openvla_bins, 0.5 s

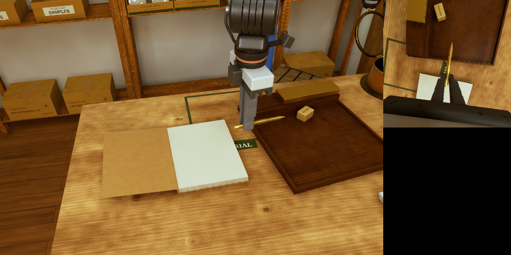R 134 -13 777, 6 75 65, 25 62 -74, 13. Camera 587, -4 -76 -65

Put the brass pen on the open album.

46 155 112 129 136 135 1
